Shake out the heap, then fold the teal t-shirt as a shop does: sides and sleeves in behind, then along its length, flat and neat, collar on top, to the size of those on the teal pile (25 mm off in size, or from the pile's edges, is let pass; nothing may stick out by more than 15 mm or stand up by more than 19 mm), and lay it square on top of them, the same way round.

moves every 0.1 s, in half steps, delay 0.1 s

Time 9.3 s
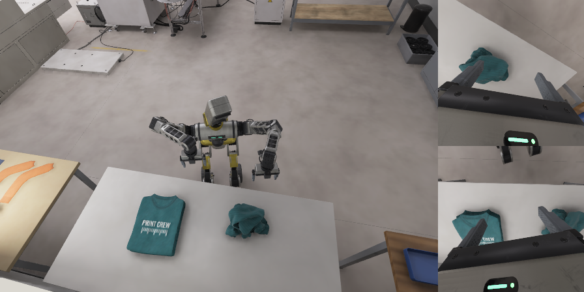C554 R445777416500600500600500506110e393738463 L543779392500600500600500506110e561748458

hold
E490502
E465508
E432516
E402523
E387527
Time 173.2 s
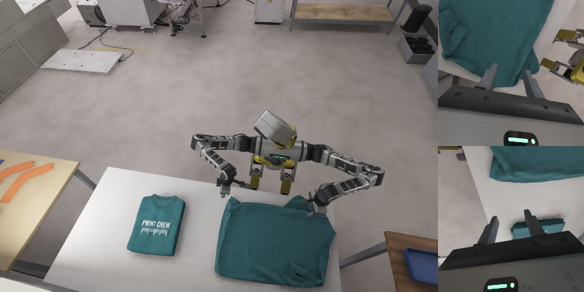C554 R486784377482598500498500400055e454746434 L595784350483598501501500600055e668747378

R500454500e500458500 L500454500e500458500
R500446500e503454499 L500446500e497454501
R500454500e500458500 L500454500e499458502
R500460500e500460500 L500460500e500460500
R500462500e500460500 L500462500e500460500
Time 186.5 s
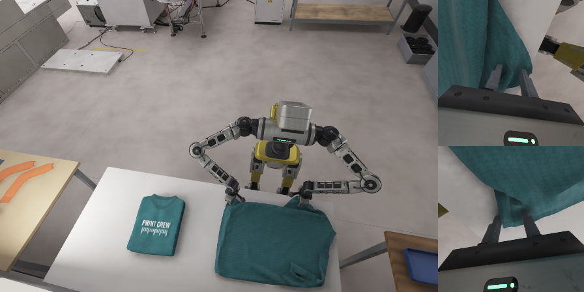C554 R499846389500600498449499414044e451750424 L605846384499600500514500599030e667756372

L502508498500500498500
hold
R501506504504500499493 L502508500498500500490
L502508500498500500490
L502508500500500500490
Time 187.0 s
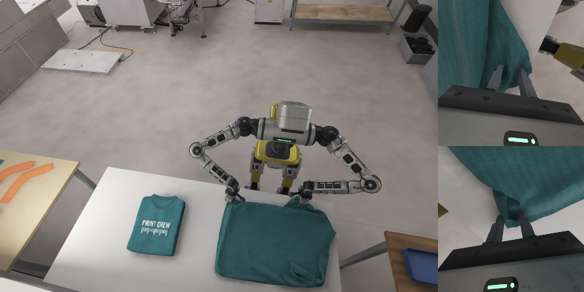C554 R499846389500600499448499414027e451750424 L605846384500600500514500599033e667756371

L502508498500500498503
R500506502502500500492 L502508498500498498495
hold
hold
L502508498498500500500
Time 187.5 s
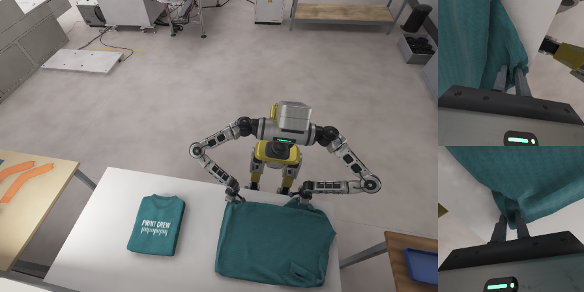C554 R499846389499600499448499414019e451750424 L605846384500600500513500599019e667756371

R501506504502500498493 L502508500498500500492
hold
hold
hold
R499506504502500500495 L502508498500500498496
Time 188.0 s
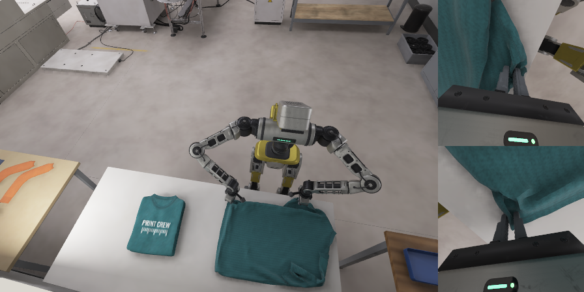C554 R499846389500600499448499414013e451750424 L605846384499600500513500599011e667756372

hold
L502508498500500500495
hold
hold
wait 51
R497498503502496500500 L506496499
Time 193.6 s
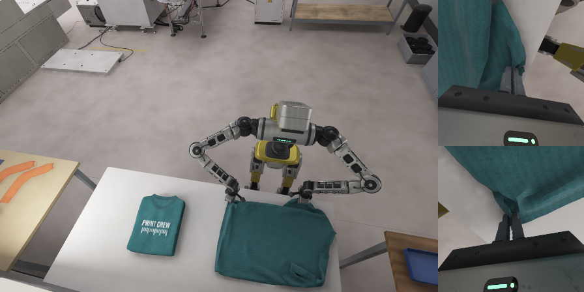C554 R499846389500600499449499414007e451750424 L605846384499600500514500599003e667756372

R493492504502490500500 L508484500
R490484502502488500495 L508476500
R490482502502488500500 L506472501
R492482502500488500500 L507472503
R492482502500488502500 L507472503500500498500
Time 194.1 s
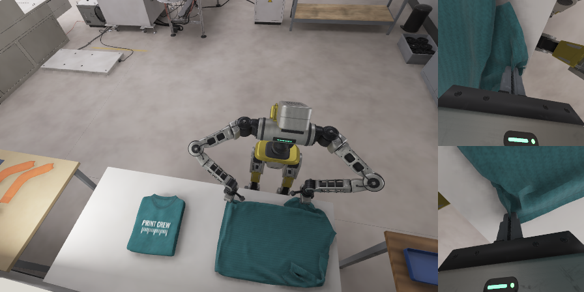C554 R497844390501600500455500411003e450748426 L607842384500600500513500599003e670753373

R490482500500488502500 L506472501
R490482500502488500500 L506472501e509478502
R492482502502488500500 L506474501
R492482502500488500500 L507474503
R492484502500488500500 L507474503
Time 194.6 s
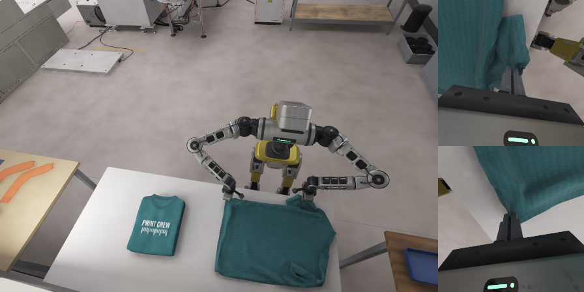C554 R495838390500600501466501406003e448745429 L609834385500600500513500599003e673748374

R492484500500490500500 L506474501
R494490499500494500500 L504484501
hold
hold
hold
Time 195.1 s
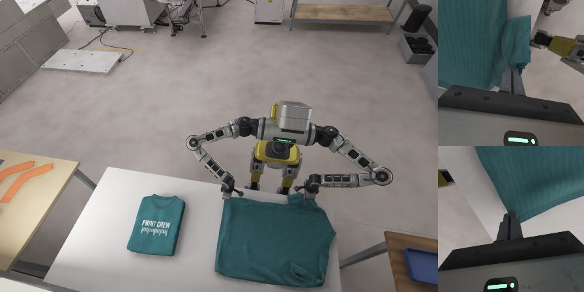C554 R493835390500600501472501404003e447743432 L610829385500600500513500599003e675745376

hold
B493500500
B479500500
B465500500
L501498504 B461500500
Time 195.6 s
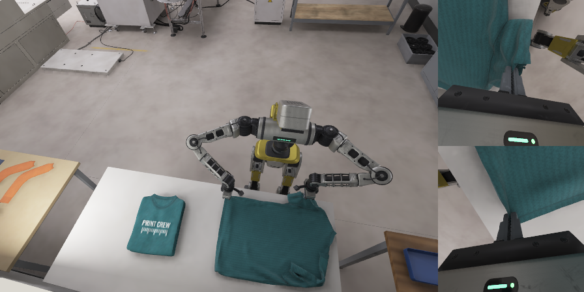C554 R494836393500600501472501404003e448743435 L611829388501600500513500599003e676745379

B469500500
B485500500
hold
R500502498502498500500
R500500500
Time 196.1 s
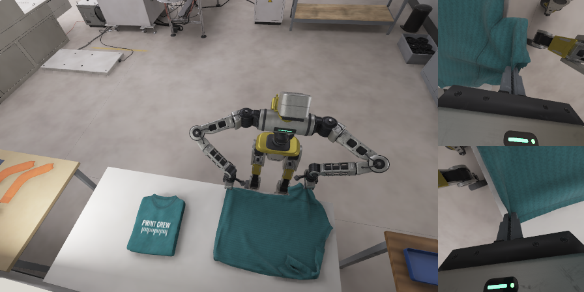C554 R496835407500600501472500404003e451743448 L613829402500600499513501599003e678745392

hold
hold
hold
hold
hold
R497490497502498500500 L501478494502502500500
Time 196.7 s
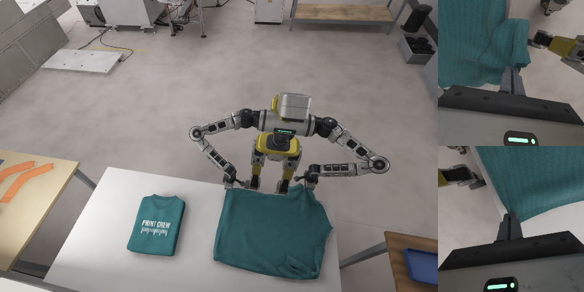C554 R496835406500600501473501404003e451743447 L613829401500600500513500599003e678745391

R494482493504496499500 L503456485504502499500
R494478489504496499500 L504448481506502499500
R494480489504494499500 L502450479506504499500
R494482489504494499500 L501454477
R495482487503496497500 L501456475504502499500
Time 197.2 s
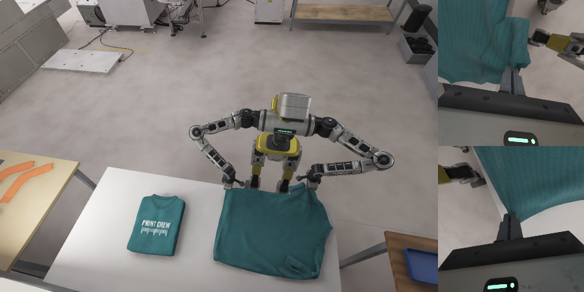C554 R495831404500600504476504403003e451741448 L614819397501600503515497599003e681739393

R495482487504496499500 L500458473506502499500
R495484485504494499500 L500462471506504499500
R495486485504494499500 L498466472506504501500
R495488485506496499500 L498468472e498480500
R495490485506498499500 L498470470506502499500
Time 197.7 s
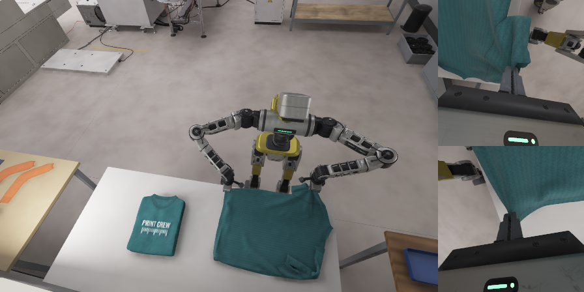C554 R494827401501600507480508402003e451740446 L614808390501600508518492598003e682734394

R494490483508498498500 L498472470507502496500
R492490483510500498500 L497474468510500498500
R494490483510500498500 L494476464510500498500
R494490481508500498500 L494478462510500498500
R493492479508500498500 L494478462508500498500
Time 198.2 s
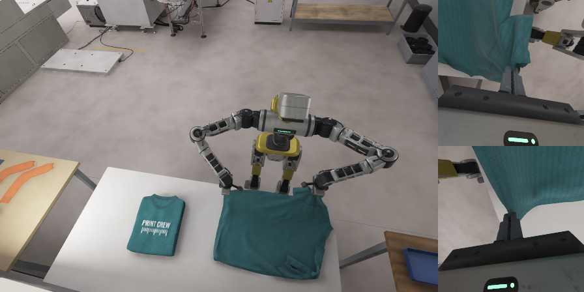C554 R492824396503599515482515403003e453739441 L613801381503599515519485597003e679730392

R493494479510500498500 L496480460508500498500
R495494478510500498500e512496471 L495482458510500498500
R495494477510500500500e514494470 L493486457510500498500
R495494478508500498500e513498473 L493488459508500498500
R498498488 L497494474
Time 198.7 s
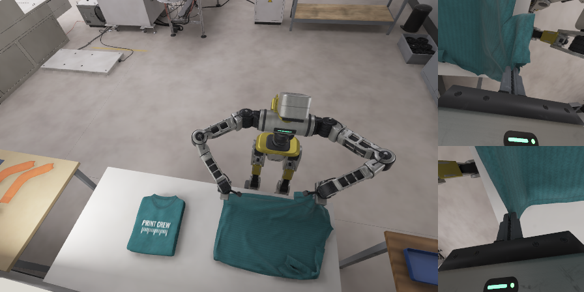C554 R491822390504597523482524405003e456738435 L611795370504597524518476595003e673729388

R499500496502500500500 L498498490
hold
hold
hold
hold
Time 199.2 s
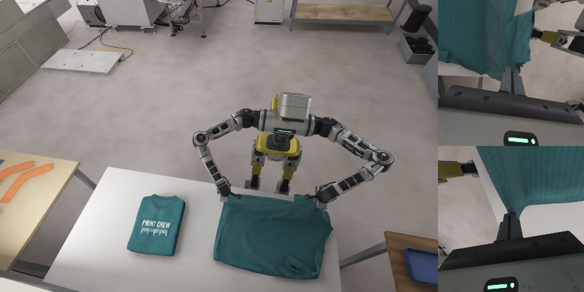C554 R490822388505597526482526405003e457738433 L611795367505597525518474595003e671728386

hold
hold
hold
hold
hold
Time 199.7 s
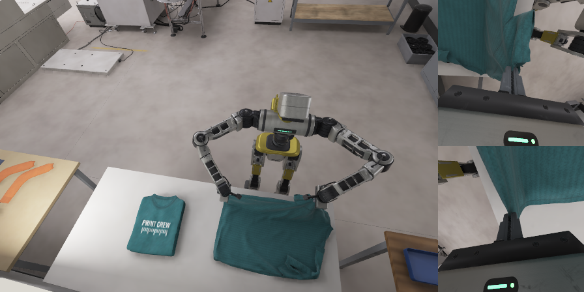C554 R490822388505597526482526405003e457738433 L611795367505597525518474595003e671728386

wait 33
R501500504 L501500504 B502500500
R502500508 L502500508 B504500500
R502500510 L502500510 B505500500
R502500512 L502500512 B506500500
R504500518 L503500516 B508500500
R504500520 L504500520 B510500500
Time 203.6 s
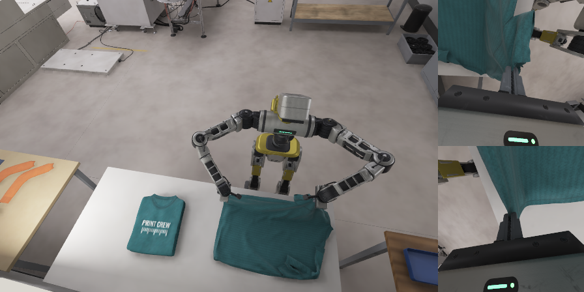C554 R490822389505597526482526405003e456738432 L611795367505597525518475595003e672729385

R505500522 L505500522502500500500 B512500500
R505500525 L505500525 B513500500
R504500528 L506500527 B514500500
R506500529 L506500529 B515500500
R506500529 L507500531 B515500500
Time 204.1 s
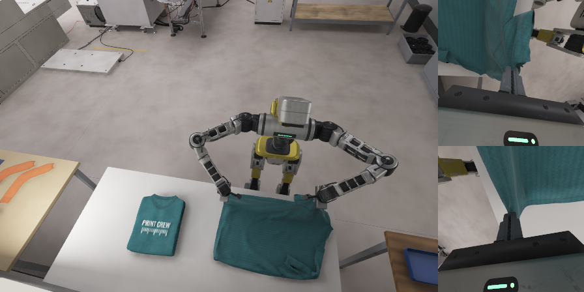C554 R490822389505597525482526405003e452738430 L611795367505597526518474595003e674729381

R507500531 L507500531 B516500500
R507500533 L507498531 B516500500
R507500531 L507498531e513494512 B516500500
R507500531 L507500533 B516500500
R507500531 L507500533 B516500500
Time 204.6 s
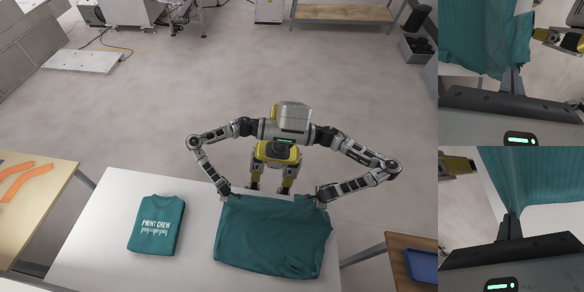C554 R490822389505597525482526405003e447739427 L611794367505597526518474595003e676729375

R507500531e492496518 L506500529 B516500500
R506500529e493496516 L506500527 B515500500
R506500527e493500516 L506500527 B513500500
R505500525e493502516 L505500525 B512500500
R505500523e497502513 L505500522 B511500500
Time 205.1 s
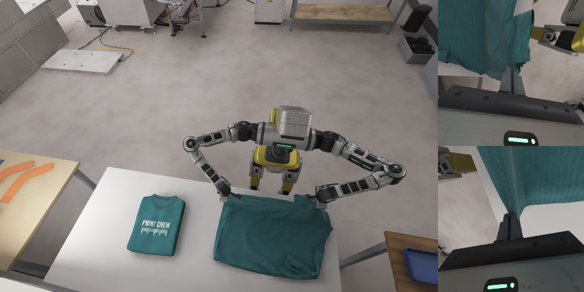C554 R490822389505597525482526405003e445738425 L611795367505597526518474595003e677729370

R504500518e494500511 L504500518 B510500500
R503500516e498500511 L503500516 B508500500
R503500514 L503498514 B507500500
R502500510 L504498509 B505500500
R501500506 L503500505 B503500500
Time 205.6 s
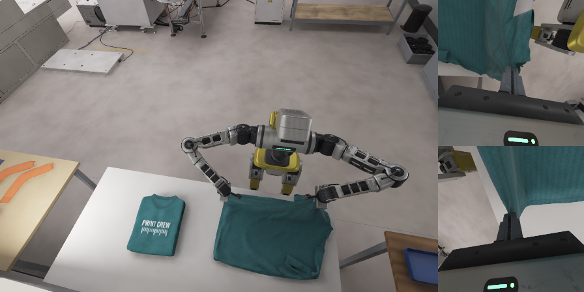C554 R490822389505597525482526405003e443738423 L611795367505597526518474595003e678729367

hold
hold
hold
hold
hold
hold
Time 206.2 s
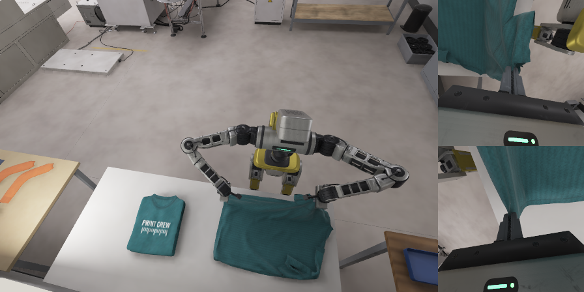C554 R490822389505597526482526405003e443739423 L611795367505597526518474595003e678729367

R498506490506500499500 L498508480502500500500
R496512480510500498500 L494518460506500499500
R495516475512500498500 L492524453508500498500
R495516477512500498500 L492524455506500499500
R495514478512500498500 L495526456504500499500
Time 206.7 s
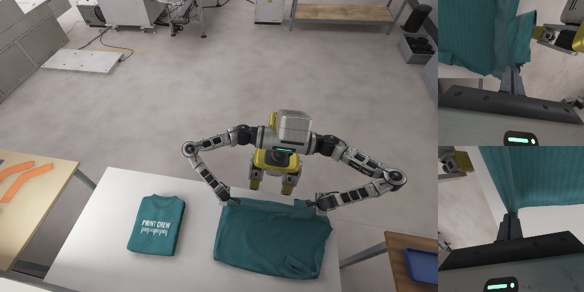C554 R489825384506594533482534408003e445740415 L610799358506595530518469593003e674731362

R496514480512500498500 L495528456506500499500
R496516480512500498500 L493530457506500499500
R496516480512498498500 L493530459506500499500
R496516480510498498500 L493530459506500499500
R496516480510500498500 L495532458506500499500
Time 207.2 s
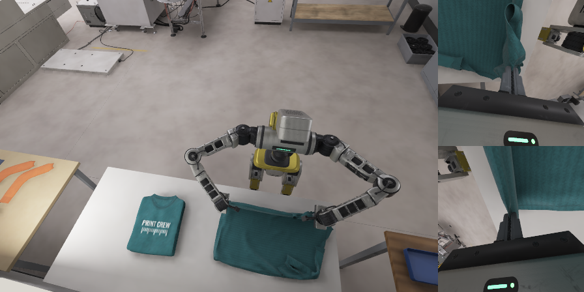C554 R488828379508590543484543411003e448742408 L608806347507593535517464592003e668734357

R496516482510500498500 L495536458e469510480
R497516484510500498500 L494536460502500500500
R497518484510500500500 L494538462
R497518484510500498500 L494542460502500500500
R497518484508500498500 L496544460
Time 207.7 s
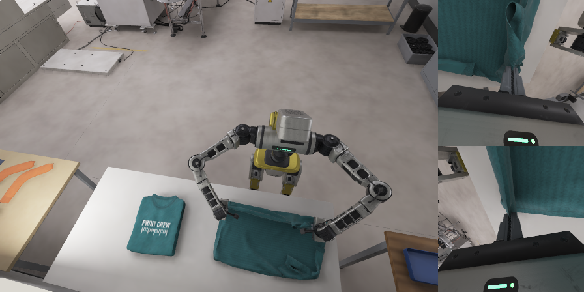C554 R488833374509586551484552416003e453745400 L607816337507592539517461590003e660738352

R495518485508500498500 L496544462502500500500
R495520487510500498500 L494548462502500500500
R498518488510500498500 L494550462502500500500
R498520488508500500500 L494552464502500500500
R498518488508500498500 L497548468
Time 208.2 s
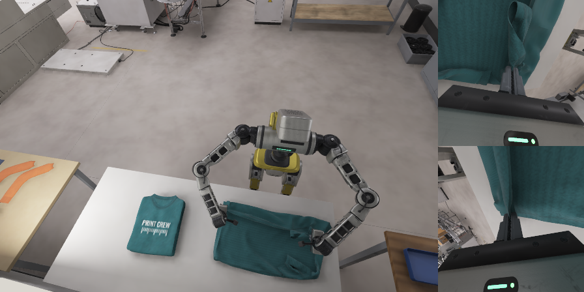C554 R487838371511581558485559421003e458751394 L605829326508591541517458589003e650746348

L498530480
R498502498502500500500
R500500500 L500500500
hold
hold
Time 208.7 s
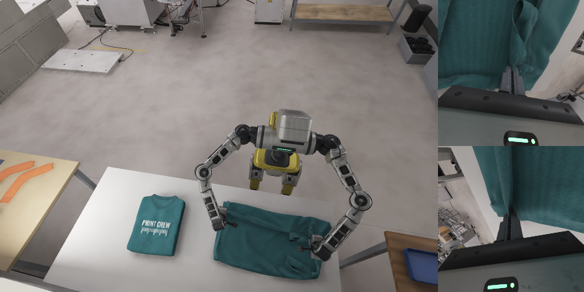C554 R486840369512579560485561422003e461753391 L605835323508591541517458589003e644751347

E500504
E500518
E500532
E500534
hold
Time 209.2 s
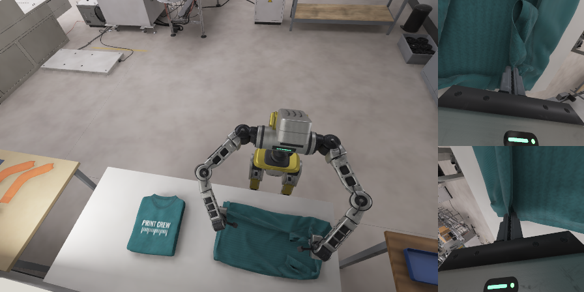C554 R486840369511579560485561423003e461753391 L605835323508591541517458589003e644751347

hold
hold
hold
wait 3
R502490508496500501500 L503478514
R503482516492500502500 L504458528502502500500
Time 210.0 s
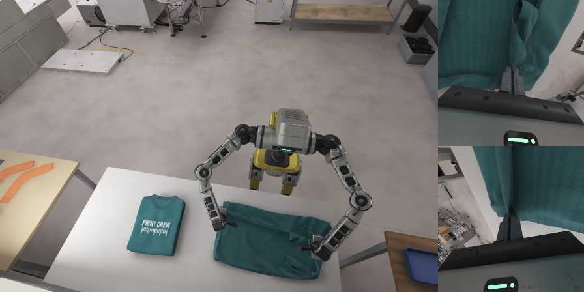C554 R486840369512579560485561423003e461753391 L605835323508591541517458589003e644751347

R504476520490500502500 L505448534
R504476520490500502500 L504446538
R505472523486500503500 L506436548
R506466529482500504500 L509424561e551450518
R507468533480500504500e466464552 L510426567
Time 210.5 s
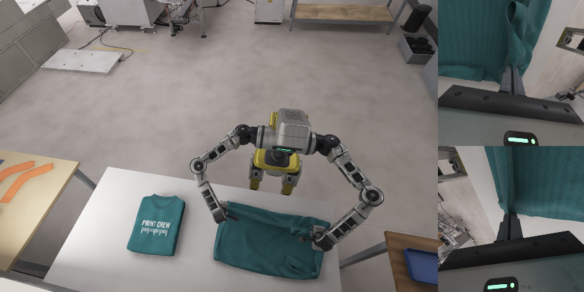C554 R487834374510585552484553417003e454747399 L606821332508591541517458589003e655743350

R507474533480500504500e472468549 L512438567
R506482529480500504500 L512456565
R506490529482500504500 L512472567504500499500
R507494531488500501500 L512486567
R507498533 L514496565506500499500
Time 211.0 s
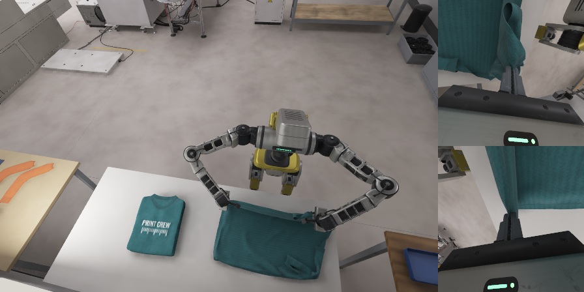C554 R489828383506593536483536408003e446740412 L609806350508591542517458589003e667734357

R507502531 L514502565508500498500
R507504531 L514504565508500498500
R507504531 L512508565506500499500
R507506531 L512512565506500499500
R506510529 L514520565508500498500e513510512
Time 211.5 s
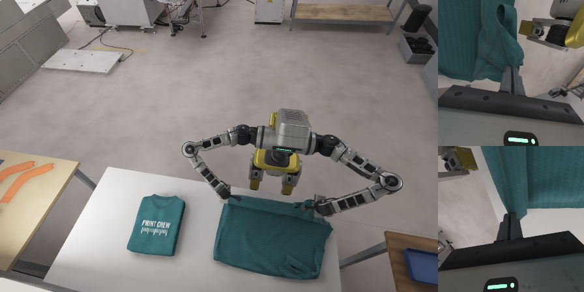C554 R491828392507594534483534408003e444741419 L612807368509588546517453587003e674736362

R504512528e496514519 L512522559506500499500e514508507
R502508518e499516515 L508514537504500499500
hold
hold
hold
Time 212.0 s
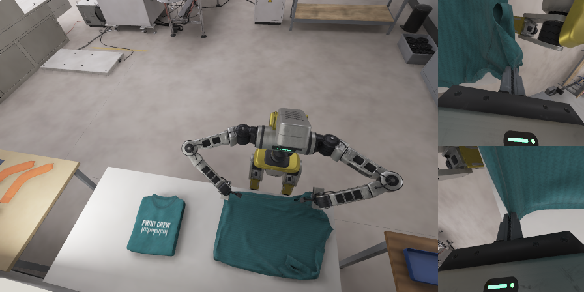C554 R492830397507594534483534408003e443743423 L615810380510586549516450585003e676738364

L500500500
hold
hold
hold
hold
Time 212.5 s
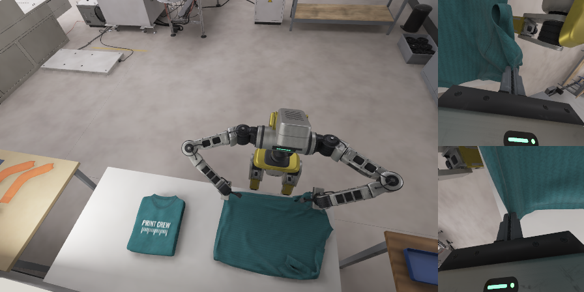C554 R492830397507594534483534408003e443743423 L615810380510586550516449585003e676738364

R498500488504500499500 L495498478
R495500478508500500500 L491494457
R494500473510500500500 L490494445
R495500475508500498500 L490496445
R495500477508500498500 L491498447
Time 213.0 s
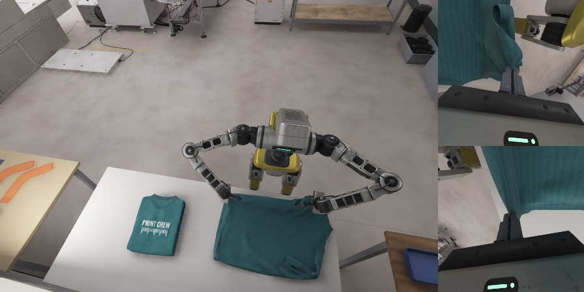C554 R491830393507592538483539410003e444743418 L613810372510586550516449585003e674737362

R495500475508500498500 L491500447
R495500475508500498500 L490500445
R495500475510500498500 L490502445e471494480
R495504475512500498500 L490508445
R495508475514500497500 L489516441
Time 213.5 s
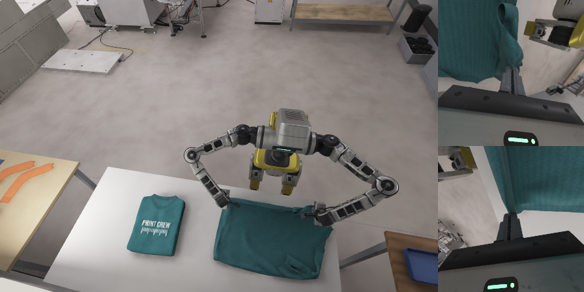C554 R490830387509589546483546413003e447744411 L611809358510586550516449584003e668737357

R495514477514500497500 L489528441
R495516477514500497500 L491538440
R493518479516500497500 L492544444
R496518480516500497500 L493544448
R497520484 L494544452
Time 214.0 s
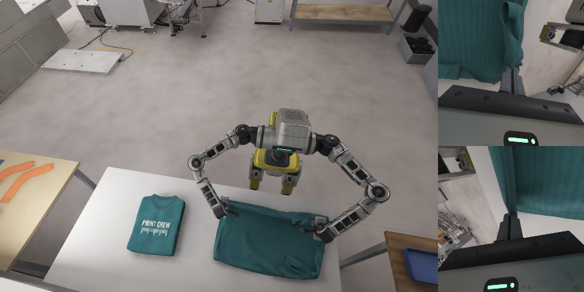C554 R488833380511581557485558420003e453748401 L609818342510586550516449584003e658741351

R497520484 L493544457
R497518484 L493546459
R497518486 L494550460
R498518488 L496554464
R498518492 L498550470
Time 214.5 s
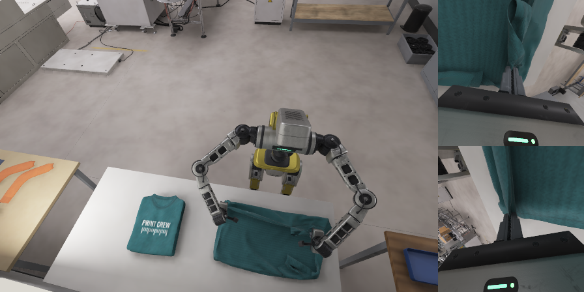C554 R487839376512579560485561422003e457753396 L607830330510586550516449584003e647750347

R499510494 L498532482
R500504498
hold
hold
hold
